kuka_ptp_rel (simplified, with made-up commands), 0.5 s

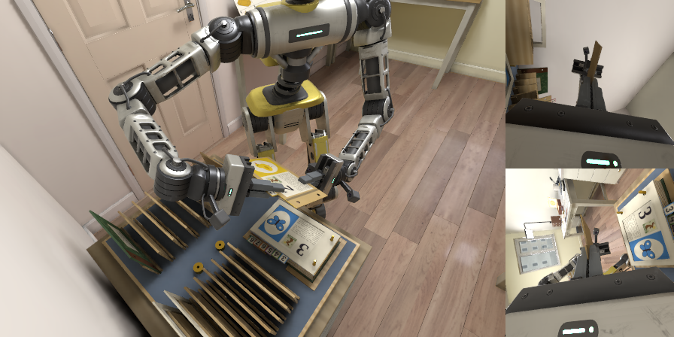R joints 62 66 -66 86 -37 67 -6, 473 -224 219, 8 91 -42, 21 -42 -88, 2. L joints 23 8 -57 79 5 34 -70, 433 -144 171, 38 -79 47, -20 42 88, 1. Torso joints 388. Base. Camera 804 -340 642, -69 14 -71, 28 96 -7

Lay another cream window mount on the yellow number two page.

R: PTP_REL {A1 0.04, A2 0.20, A3 0.06, A4 0.13, A5 0.06, A6 0.09, A7 0.07}
R: GRIP(14.8)
L: GRIP(0.4)
